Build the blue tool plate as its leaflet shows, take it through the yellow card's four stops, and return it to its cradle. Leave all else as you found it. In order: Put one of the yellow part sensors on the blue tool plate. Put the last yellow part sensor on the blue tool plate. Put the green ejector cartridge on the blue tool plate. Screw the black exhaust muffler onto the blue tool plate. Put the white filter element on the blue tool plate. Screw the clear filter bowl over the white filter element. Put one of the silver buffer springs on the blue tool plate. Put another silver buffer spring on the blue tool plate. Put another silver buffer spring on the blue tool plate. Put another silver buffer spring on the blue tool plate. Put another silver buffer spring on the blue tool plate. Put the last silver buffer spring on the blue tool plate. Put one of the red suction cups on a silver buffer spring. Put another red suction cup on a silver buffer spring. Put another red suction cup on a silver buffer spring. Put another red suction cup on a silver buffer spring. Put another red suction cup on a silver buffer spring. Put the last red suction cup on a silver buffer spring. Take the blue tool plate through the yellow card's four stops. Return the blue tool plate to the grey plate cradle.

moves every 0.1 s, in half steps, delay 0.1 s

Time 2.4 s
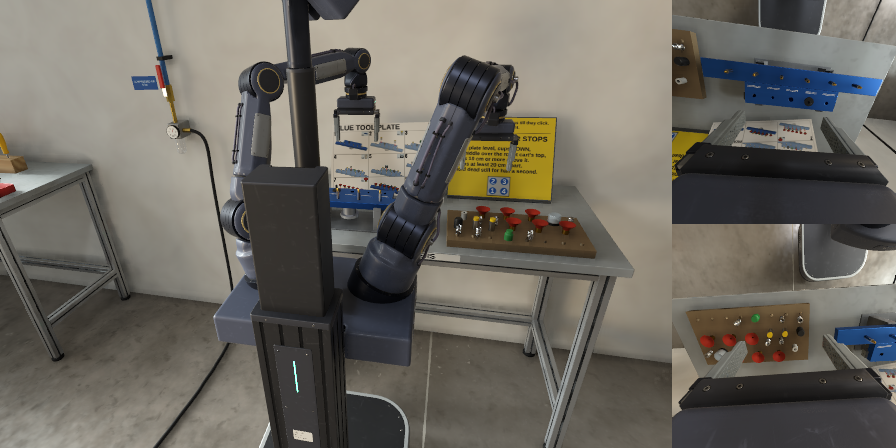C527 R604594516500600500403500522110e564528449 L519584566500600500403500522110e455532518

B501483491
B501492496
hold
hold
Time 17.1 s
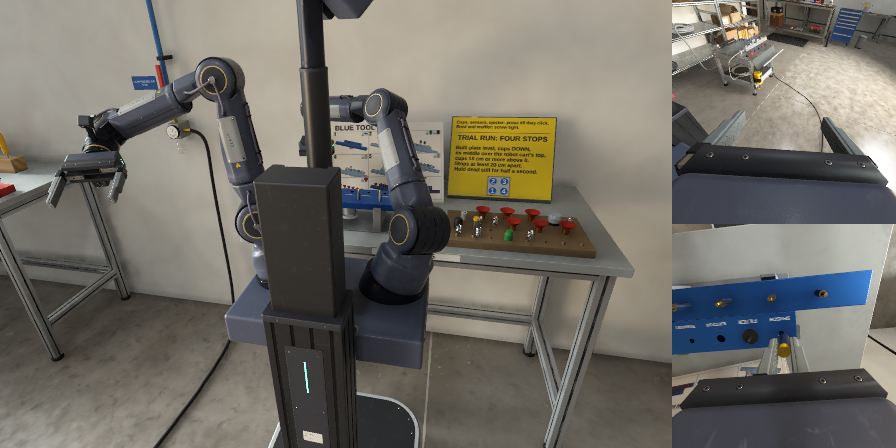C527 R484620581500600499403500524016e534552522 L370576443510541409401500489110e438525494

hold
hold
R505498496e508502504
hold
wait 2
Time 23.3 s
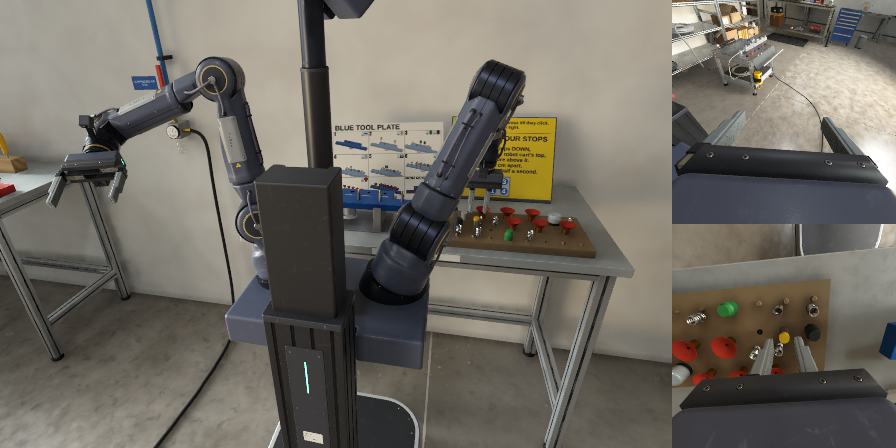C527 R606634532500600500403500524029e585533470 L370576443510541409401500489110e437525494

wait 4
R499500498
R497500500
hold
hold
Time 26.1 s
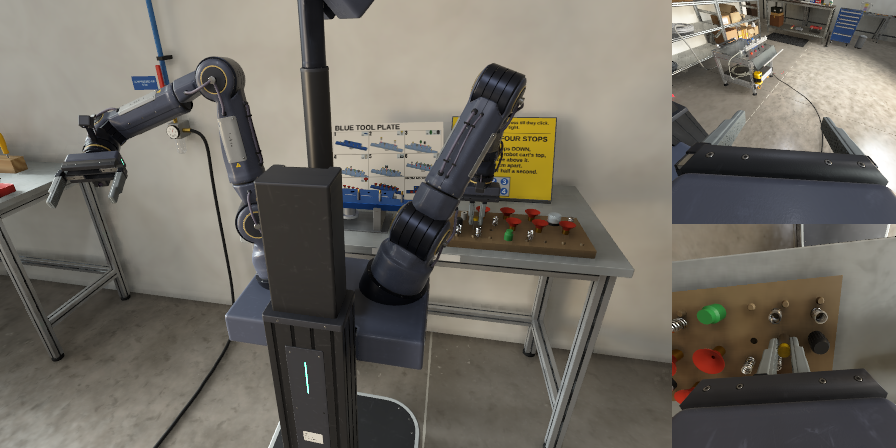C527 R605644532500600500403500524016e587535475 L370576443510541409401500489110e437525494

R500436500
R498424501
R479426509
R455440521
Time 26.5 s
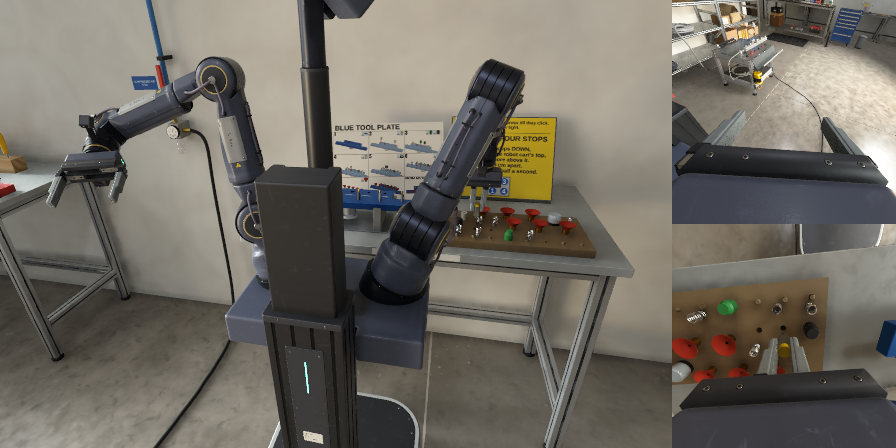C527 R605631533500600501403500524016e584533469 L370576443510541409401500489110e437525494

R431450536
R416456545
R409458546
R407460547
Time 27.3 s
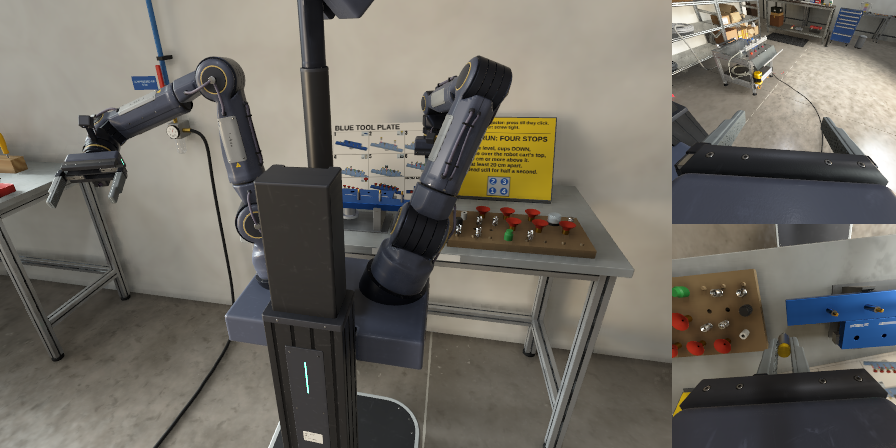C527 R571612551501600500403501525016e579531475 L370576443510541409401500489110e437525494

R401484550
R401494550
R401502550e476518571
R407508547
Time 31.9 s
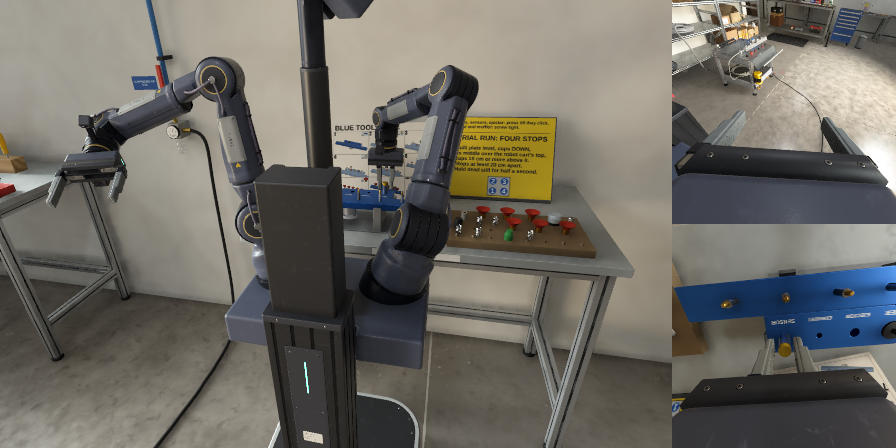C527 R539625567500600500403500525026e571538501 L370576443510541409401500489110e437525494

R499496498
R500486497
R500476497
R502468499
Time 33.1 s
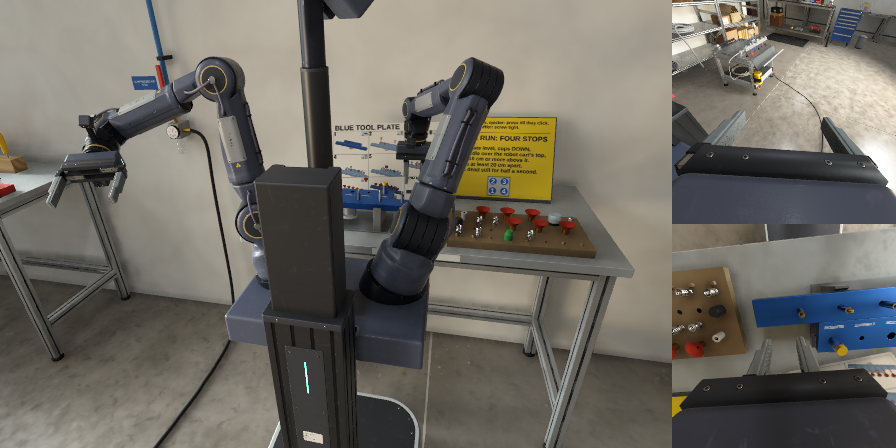C527 R562618553499600500403499524034e578533483 L370576443510541409401500489110e437525494

R591516444
R591518444
R590518442
R588520444
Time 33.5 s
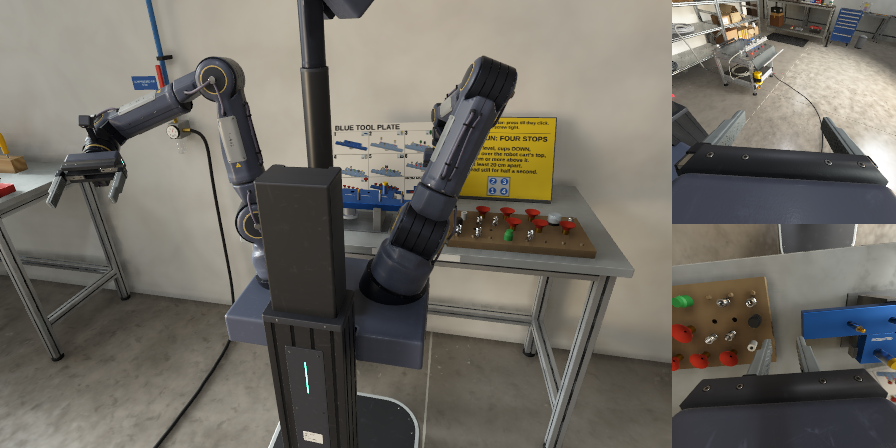C527 R581621541499600500403499524034e581531471 L370576443510541409401500489110e437525494

R587520445
R590518445
R588518447
R588518444
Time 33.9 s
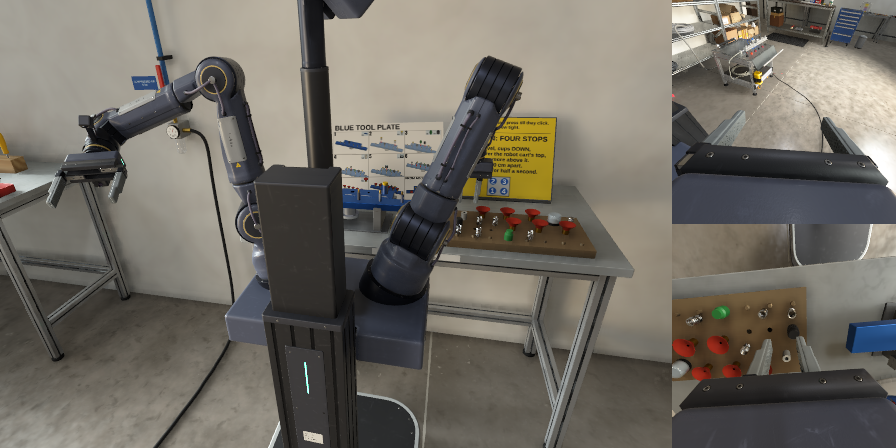C527 R600625530499600500403499524034e581531464 L370576443510541409401500489110e437525494

R587518445
R590518445
R579520451
R564524461
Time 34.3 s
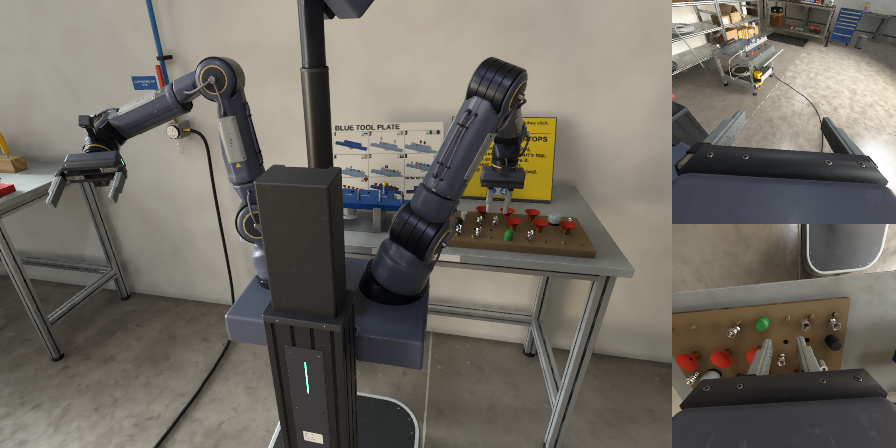C527 R618629519499600500403499524034e582531462 L370576443510541409401500489110e437525494

R538526474
R517524489
R505520496
R500512500
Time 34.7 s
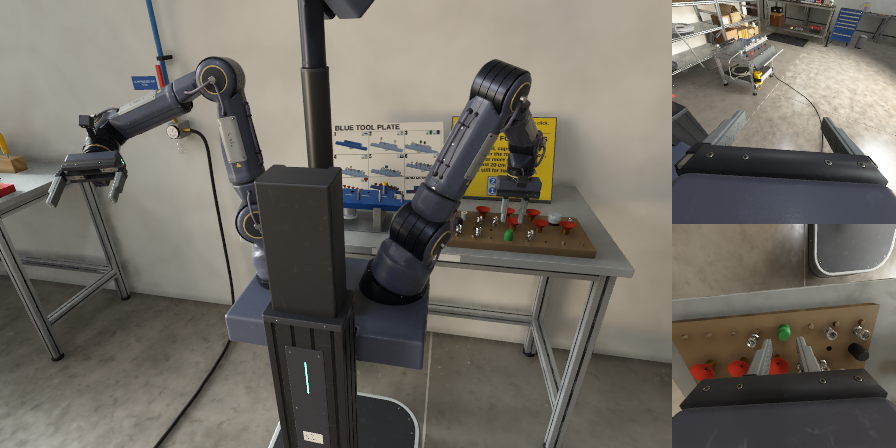C527 R625635514499600500403499524034e584532463 L370576443510541409401500489110e437525494

R499506498
hold
hold
hold
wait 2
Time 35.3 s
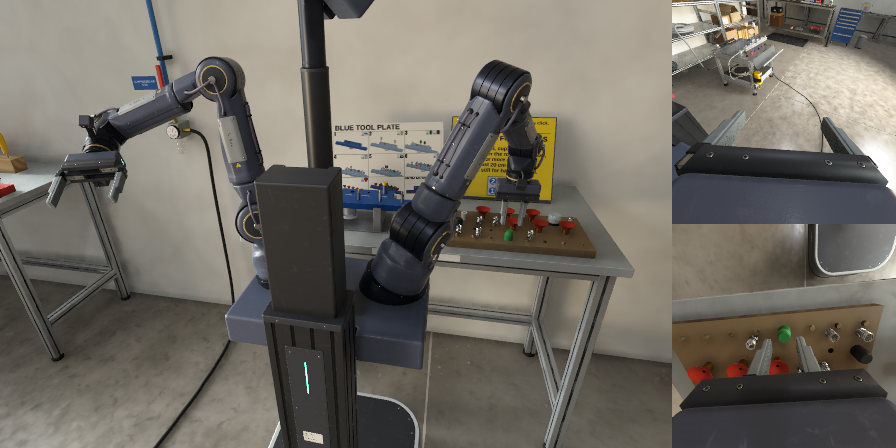C527 R625636514500600500403500524034e585532464 L370576443510541409401500489110e437525494

R498500501
hold
R498498501
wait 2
R499510498
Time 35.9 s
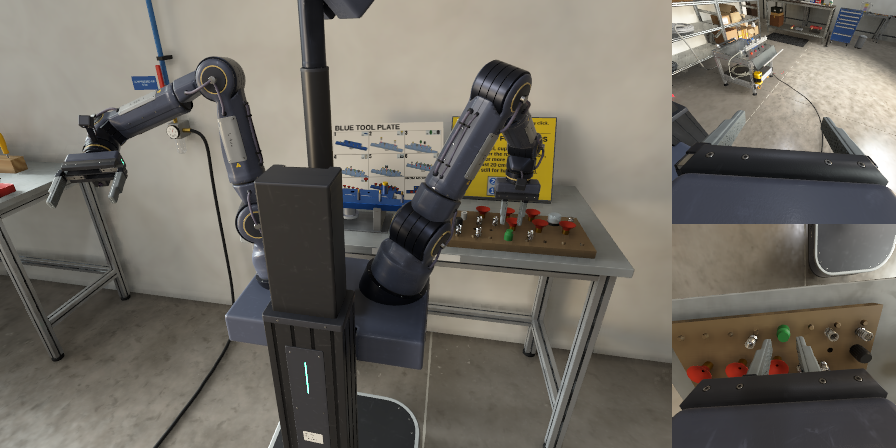C527 R624636515500600500403500524034e585532464 L370576443510541409401500489110e437525494

R499524498
R500536500
R500542500
R500538500
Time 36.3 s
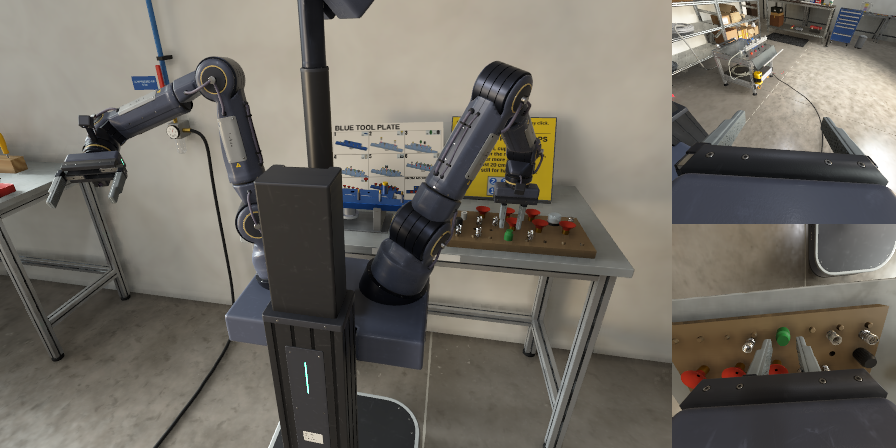C527 R624640515500600500403500524034e586533466 L370576443510541409401500489110e437525494

R502524499
R500512497
R499502498
hold
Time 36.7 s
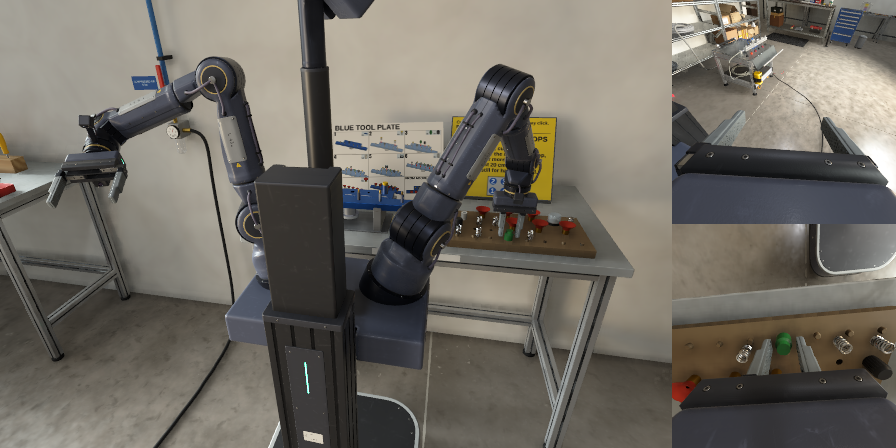C527 R625646515500600500403500524034e589535469 L370576443510541409401500489110e437525494

R500498500500500500466
hold
hold
hold
hold
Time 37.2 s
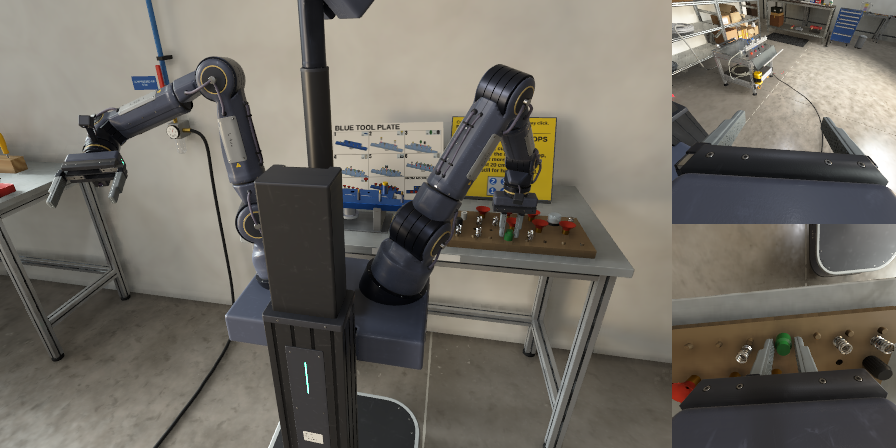C527 R625646515500600500403500525024e589535469 L370576443510541409401500489110e437525494

hold
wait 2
R499480498
R499458498
R500434500
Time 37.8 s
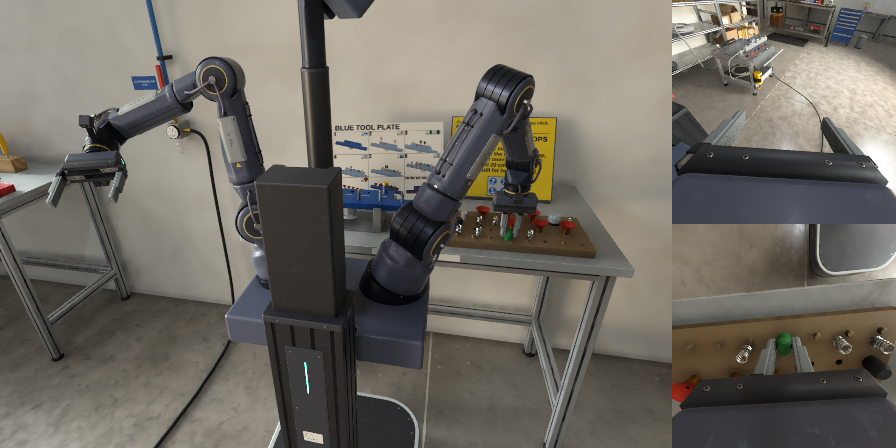C527 R624645515499600500403499525023e588535468 L370576443510541409401500489110e437525494

R496422501
R476428512
R451446525
R423460539
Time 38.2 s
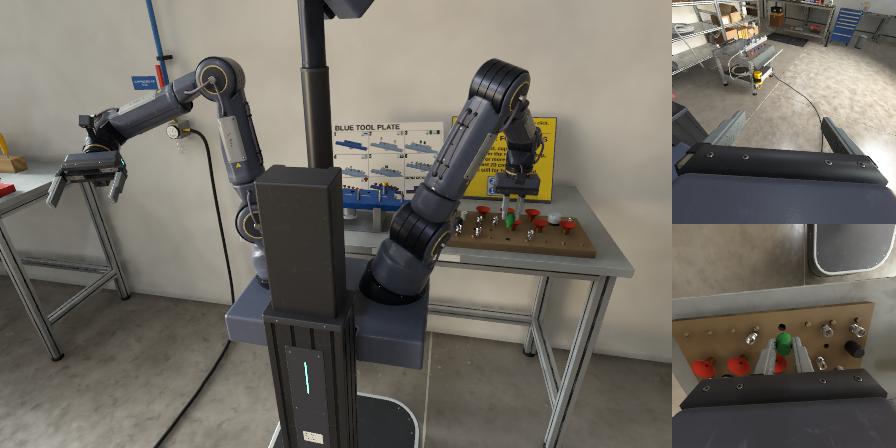C527 R623630516500600500403500525023e583531462 L370576443510541409401500489110e437525494

R410468548
R400470551
R400470551
R400470551
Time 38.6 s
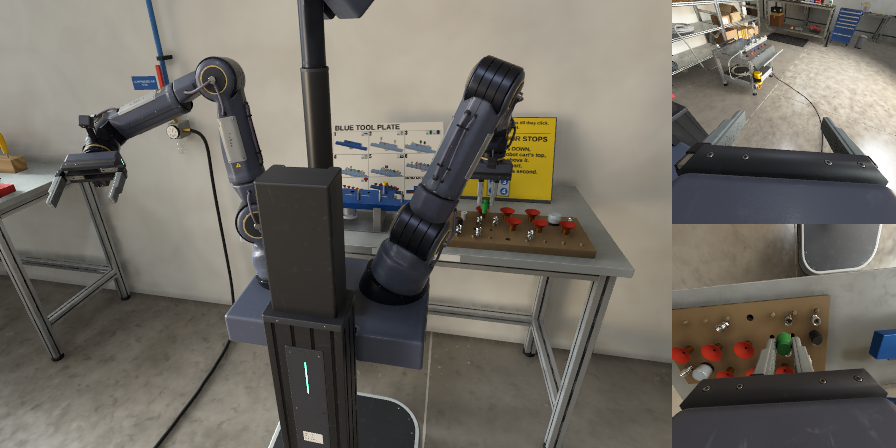C527 R605623525500600500403500524023e579530460 L370576443510541409401500489110e437525494

R402472551
R401470552
R401470552
R402470551
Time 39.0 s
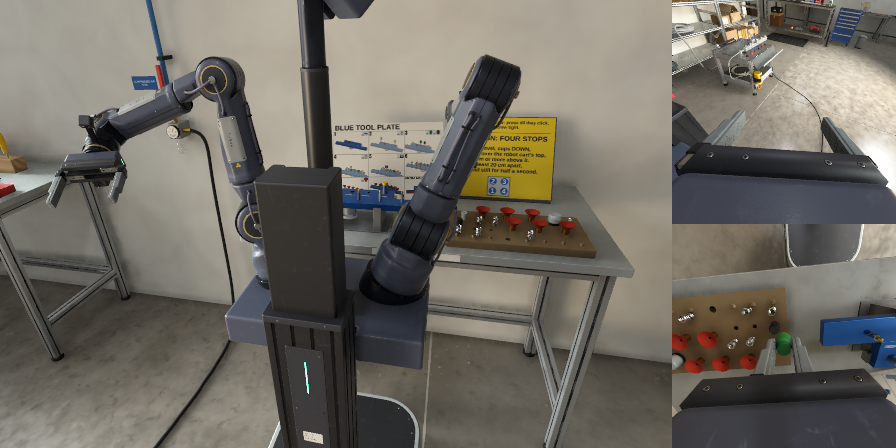C527 R584617536500600500403500525023e579530464 L370576443510541409401500489110e437525494

R400472551
R400480551e498508558
R398488552e495512566
R399494554
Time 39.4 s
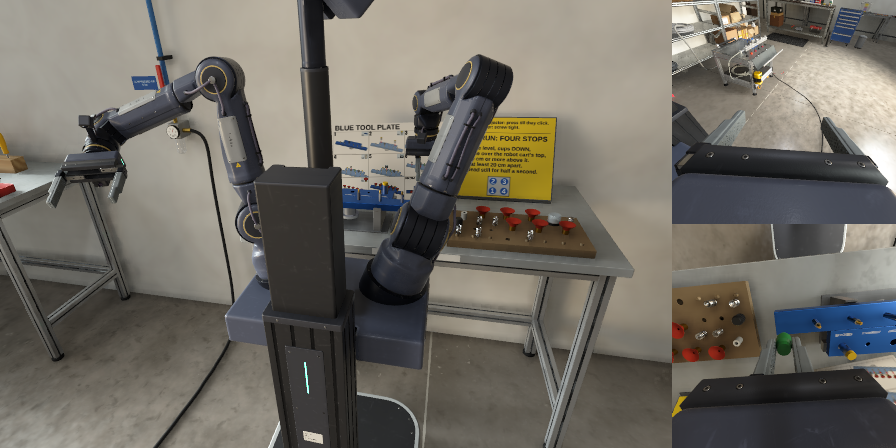C527 R563611547500600500403500525023e579531474 L370576443510541409401500489110e437525494

R399496554
R400498551
R400500551
R400500551
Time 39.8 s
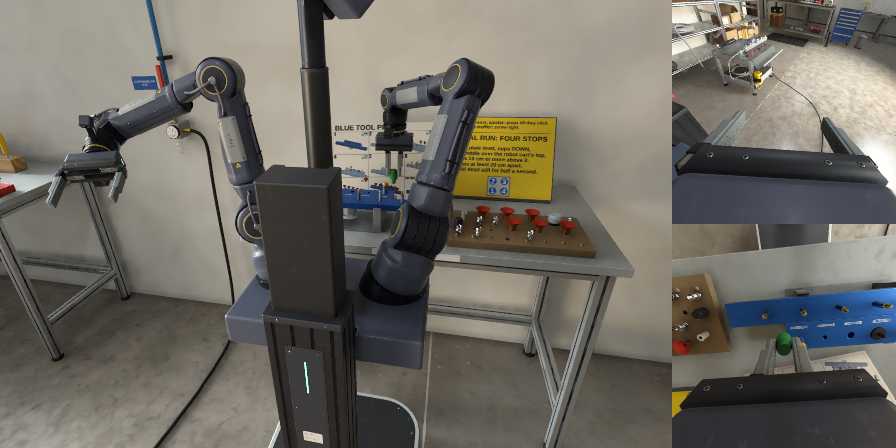C527 R542611559500600499403500525023e574534490 L370576443510541409401500489110e437525494

R396500553
R398502552
R404506547
R437528530
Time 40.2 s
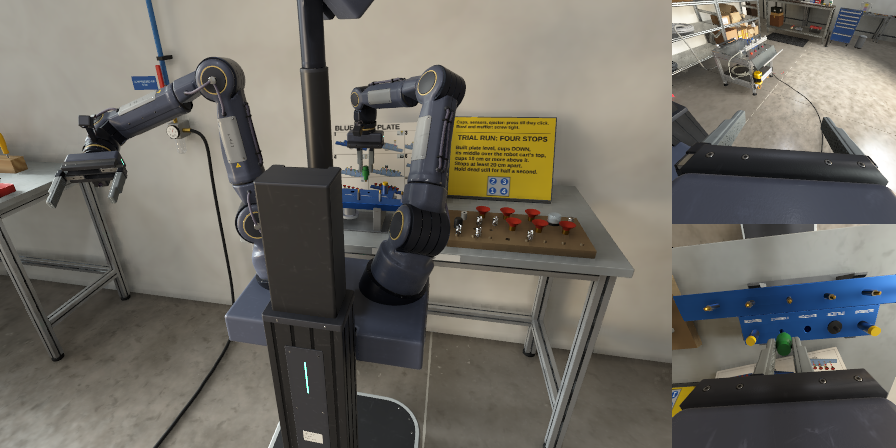C527 R521611570500600499403500525023e563539505 L370576443510541409401500489110e437525494

R470548514
R497546503
R503530497
R503516497
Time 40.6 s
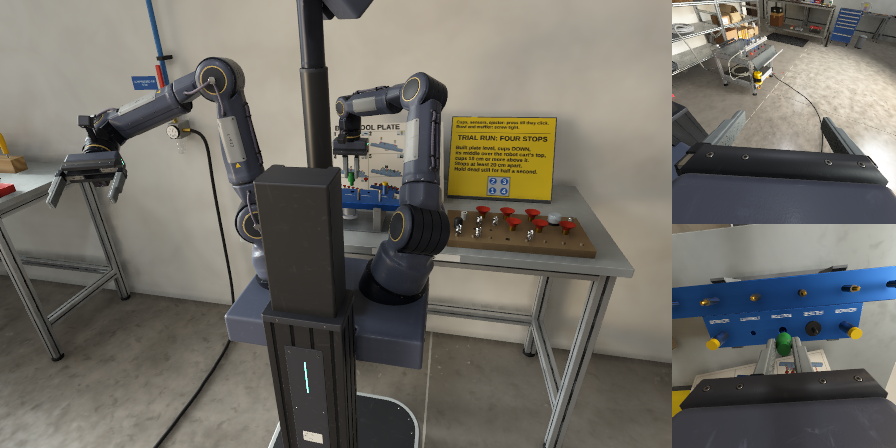C527 R512619574500600500403500524023e557543512 L370576443510541409401500489110e438525494

R503508497
hold
hold
R500498497
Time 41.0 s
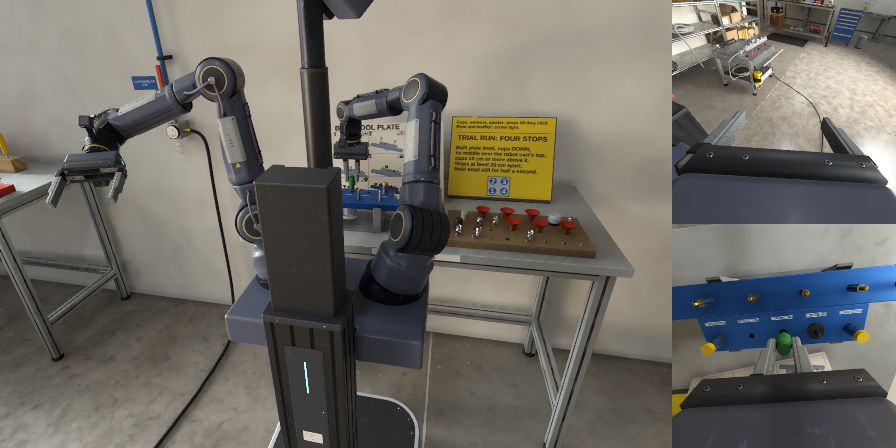C527 R512621574500600500403500525023e557543513 L370576443510541409401500489110e437525494

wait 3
R503498497
R505498496
hold
R502498496
hold
hold
R502504499
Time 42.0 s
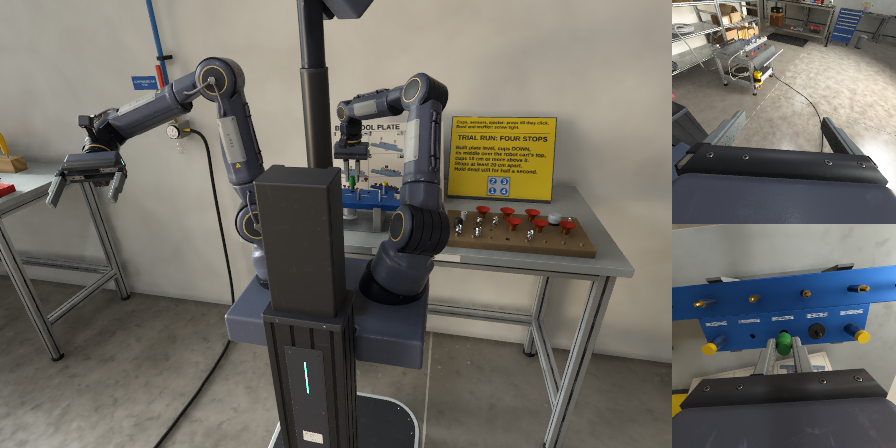C527 R512621574500600500403500525023e557543513 L370576443510541409401500489110e437525494

R502512499
R502520499
R500522497e505508509
R500524497
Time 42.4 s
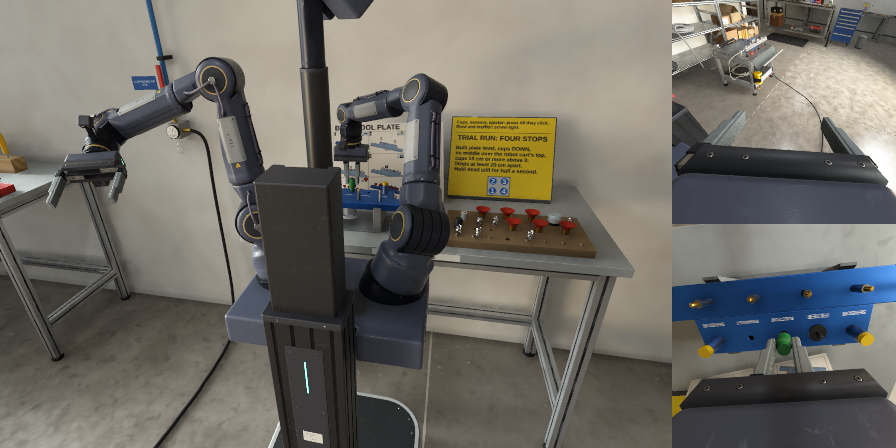C527 R512624574500600500403500524023e557544513 L370576443510541409401500489110e437525494

R500526497
R500526497
R500524497
R500526497
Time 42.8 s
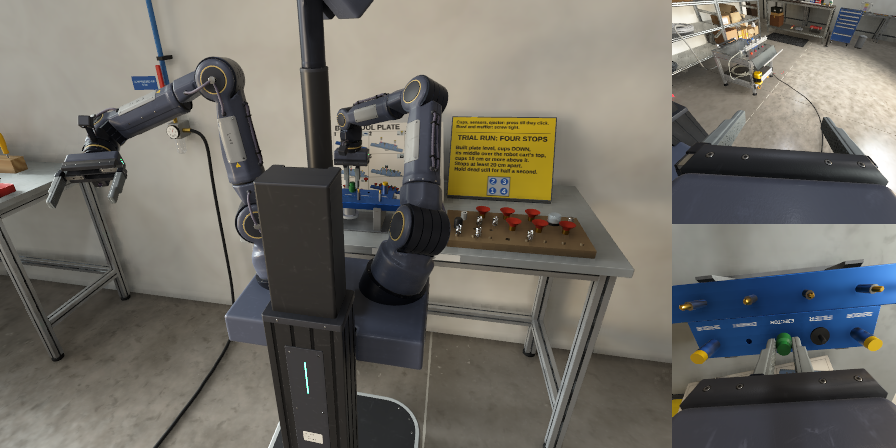C527 R512627574500600500403500525023e557545515 L370576443510541409401500489110e437525494

R500524497
R500522497
R500520497
R500514497
R500508497
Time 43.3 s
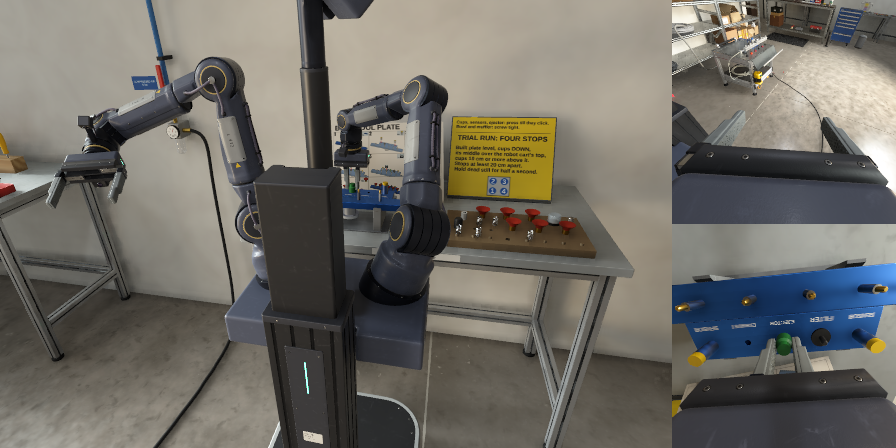C527 R512628574500600501403500525023e557545515 L370576442510541409401500489110e437525494

R500502497
R500498497
R500496497
hold
hold
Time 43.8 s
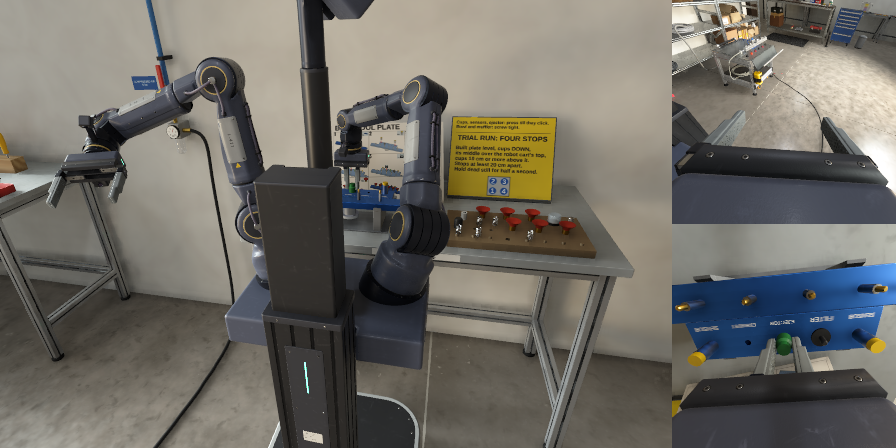C527 R512628574500600500403500524023e557545515 L370576443510541409401500489110e437525494

R500496497500500500510
hold
hold
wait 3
R503494497
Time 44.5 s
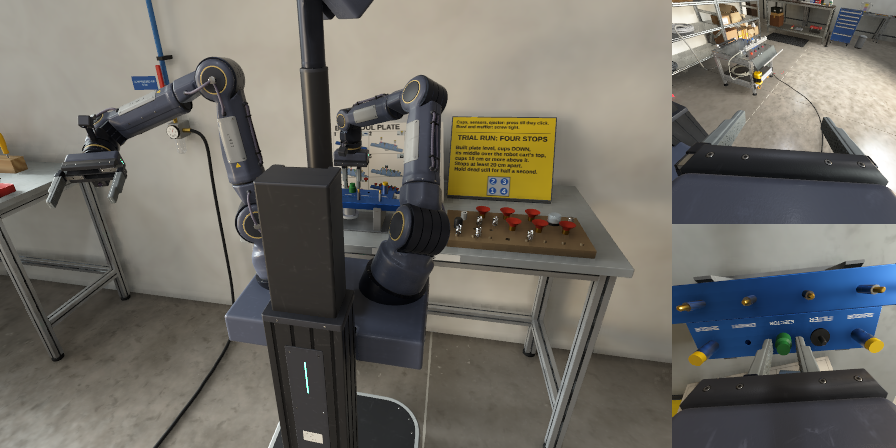C527 R512627574500600500403500524033e557545515 L370576443510541409401500489110e437525494

R503482497
R502468499
R500458497
R508458494500490500503
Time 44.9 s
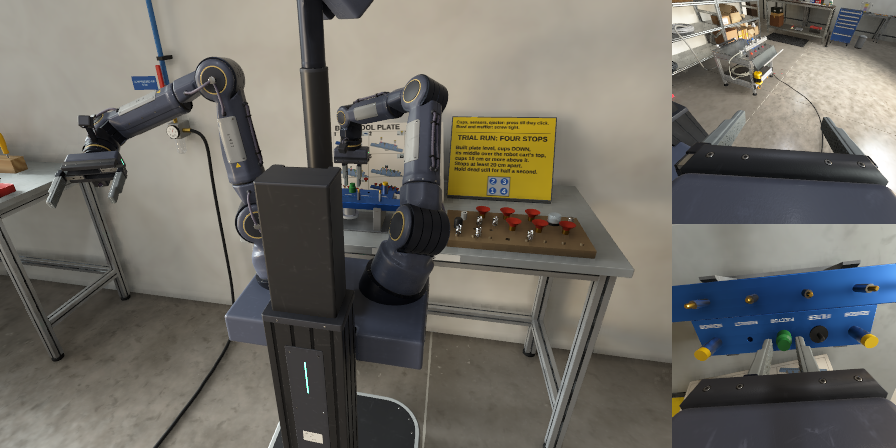C527 R512624574500600500403500525033e557544514 L370576443510541409401500489110e437525494

R523468487500474500500
R540482480500464500500
R551492474500460500500
R558496470500460500500
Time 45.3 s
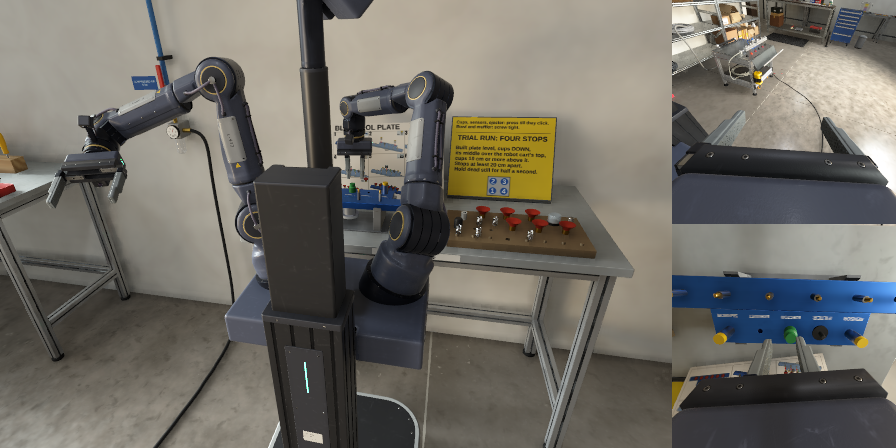C527 R516617572500600500400500510036e561542510 L370576443510541409401500489110e437525494

R558498470500460500500
R560500472500460500500
R557500472500460500500
R558498470500460500500
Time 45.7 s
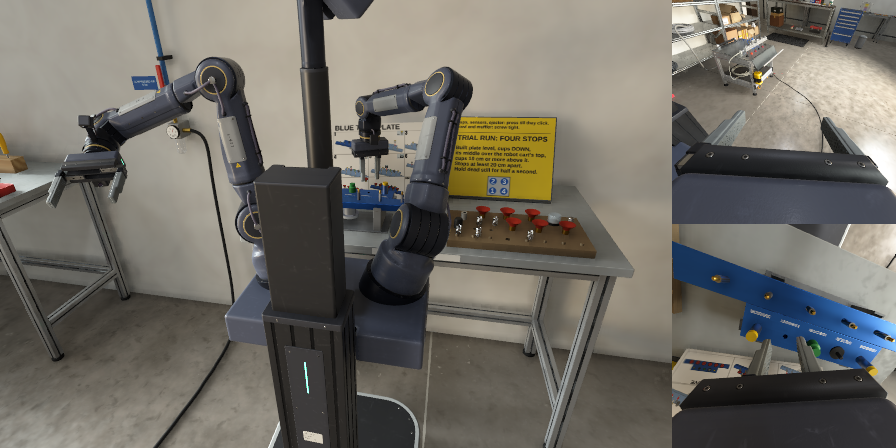C527 R528617567500600500402500480036e570539503 L370576443510541409401500489110e437525494

R560498469499460498500
R558500470499460498500
R557500472500460500500e535496464
R557498472500460500500e535496461
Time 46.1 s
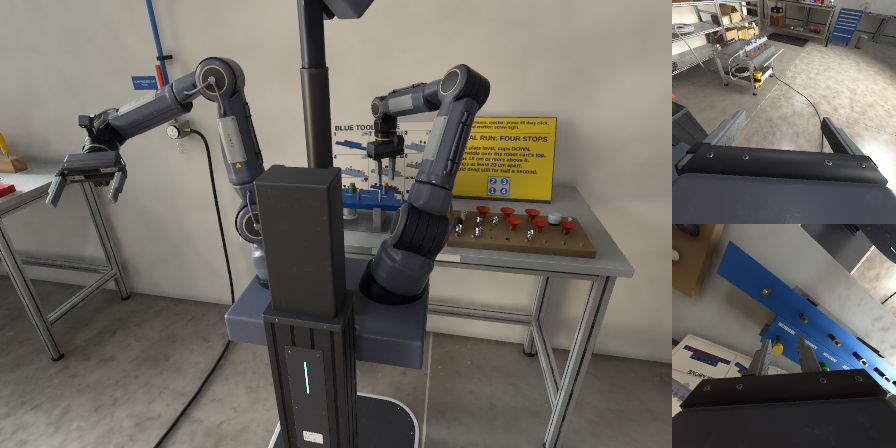C527 R540617561500600500412500453036e577538496 L370576443510541409401500489110e437525494

R560498472500460500500
R560500472500458500500
R558500470500458500500
R558498470500460500500
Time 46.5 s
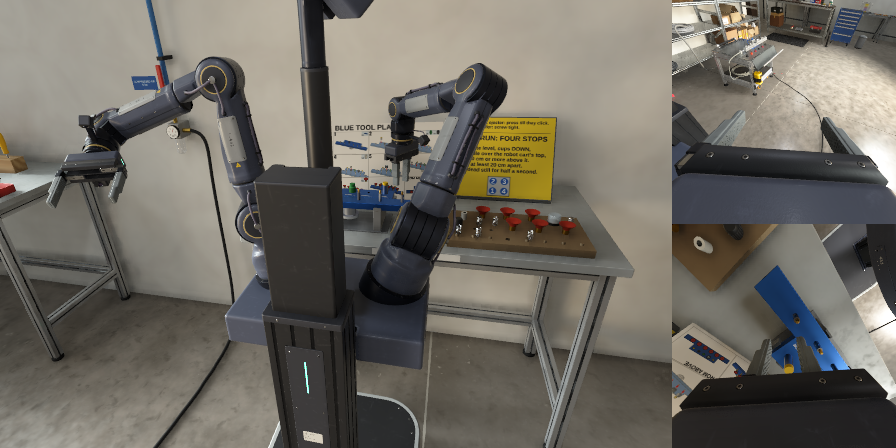C527 R552617556500600500429500429036e583537487 L370576443510541409401500489110e437525494

R557500472500460500500
R558504470500460500500
R557512472499460498500
R555518473499460498500
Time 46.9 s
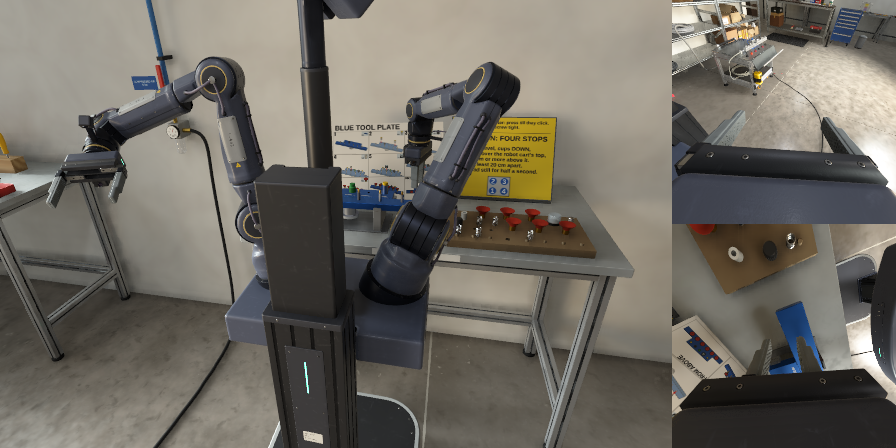C527 R564618550499600500453500412036e586535479 L370576443510541409401500489110e437525494

R554522474500458500500
R554522474500460500500
R553524473500460500500
R554524474502460499500
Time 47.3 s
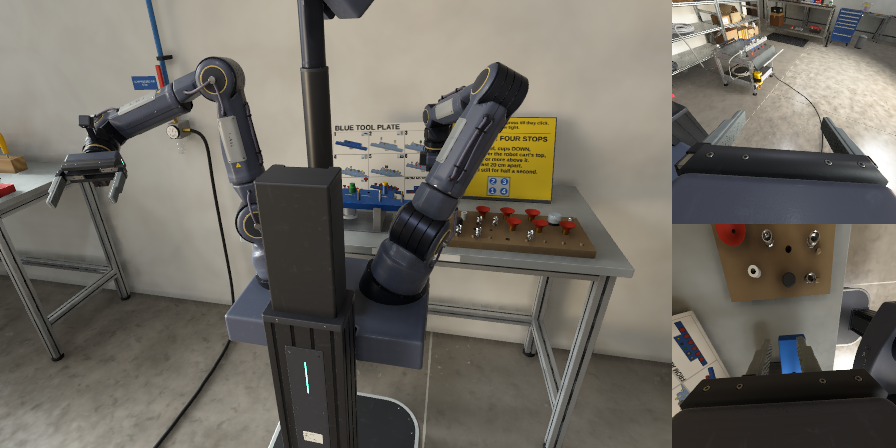C527 R575622545500600500480500402036e588535473 L370576443510541409401500489110e437525494

R553522473502460499500
R554524474500458500500
R554524474500458500500
R546524478500460500500
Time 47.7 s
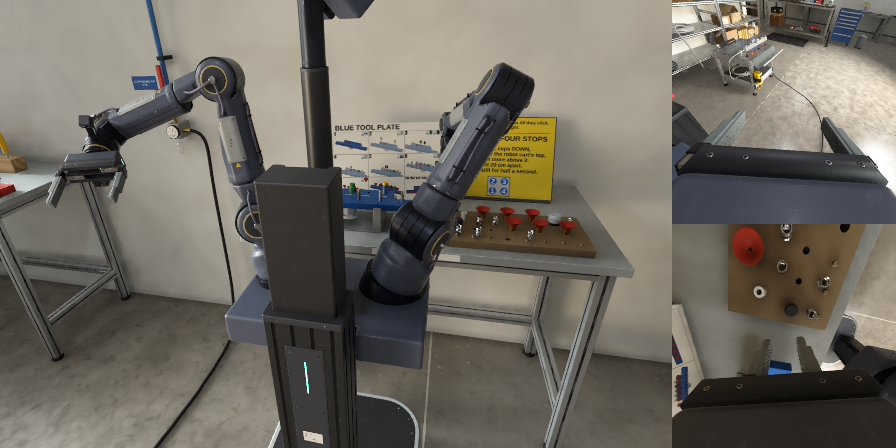C527 R586627540500600500509500400036e589535469 L370576443510541409401500489110e437525494

R535524482500460500500
R520526489500468500500
R509524495
R500520497
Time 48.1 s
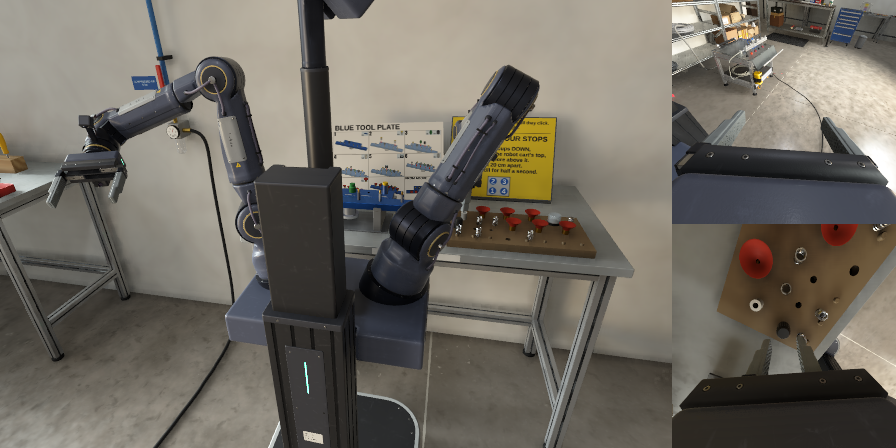C527 R594633536499600500536500407036e591536468 L370576443510541409401500489110e437525494

R499512498
R499506498
hold
hold
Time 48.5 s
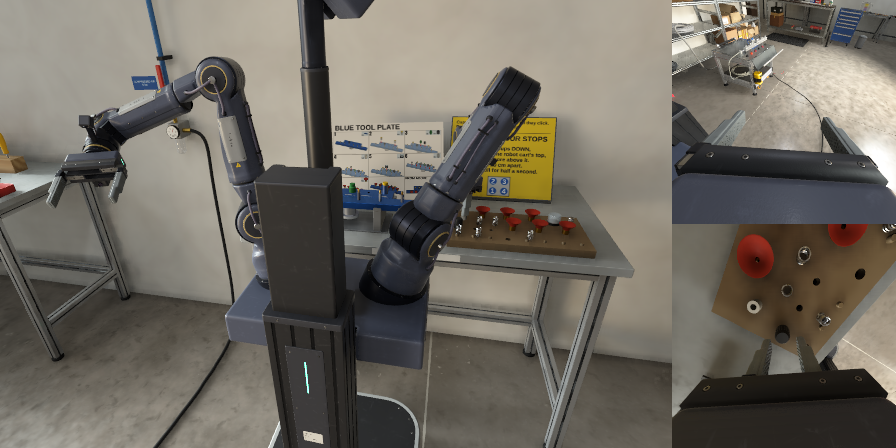C527 R594636536499600500537500407036e592537469 L370576443510541409401500489110e437525494

R500498500
hold
R500504500
R498516501
R497528503
R497540503
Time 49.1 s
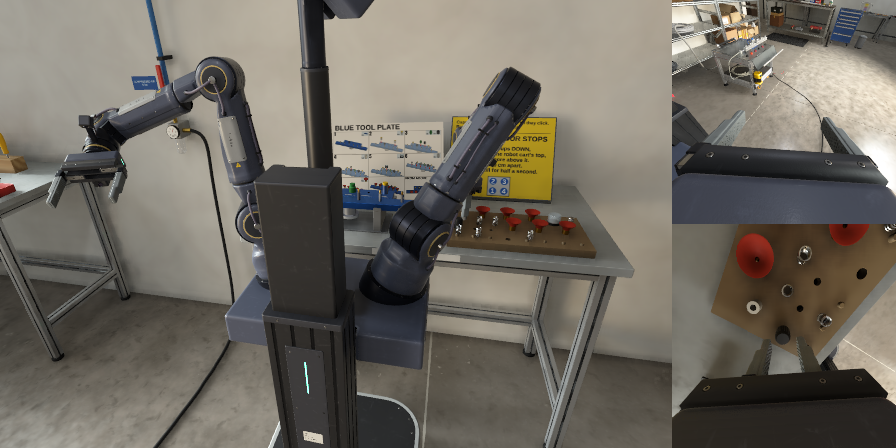C527 R594637536500600500537500407036e593537469 L370576443510541409401500489110e437525494

R499540498
R500530497
R500518497
hold
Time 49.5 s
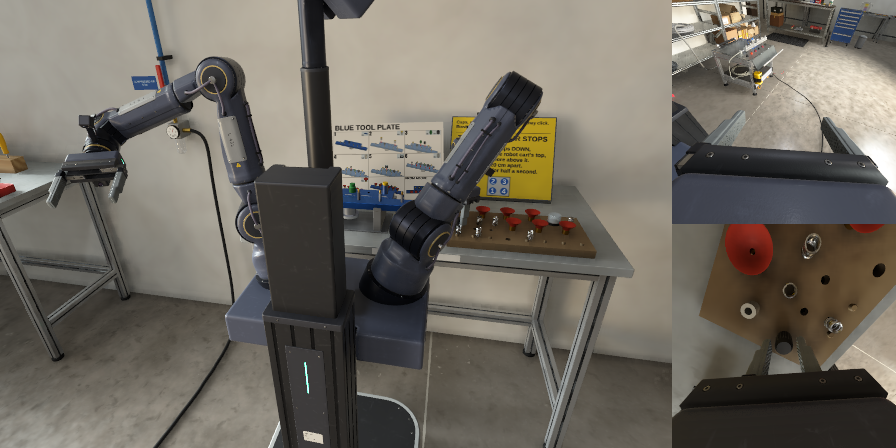C527 R593645536499600500537500407036e596540473 L370576443510541409401500489110e437525494

hold
R500498500
R500498500502498499464
hold
R499498498500500500500
